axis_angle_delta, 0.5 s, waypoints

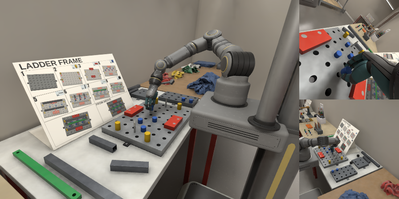R 400 92 46, 0 0 -100, 0 100 0, 17, tips 13 25 104, 20 54 105, 5 54 105. Base. Camera 35 748 388, 46 -81 -37, -86 -51 3

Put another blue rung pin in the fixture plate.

position: 0.1 -0.1 -1.6; rotation: 0.65 0.76 0.00 1.7; gripper: 0.2; thumb: 0.2 1.4 -0.5; index: 0.0 -0.7 -0.2; middle: 0.0 -0.8 -0.3
base: 0.0 0.0 0.0
